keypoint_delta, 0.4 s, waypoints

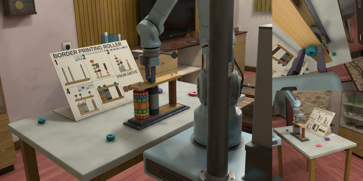R 47 315 1166, 0 100 0, 42 0 -91, 35. Base. Camera 489, -2 30 96, 100 5 0

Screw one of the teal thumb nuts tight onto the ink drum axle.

R510500510468500464528500535 B500500500
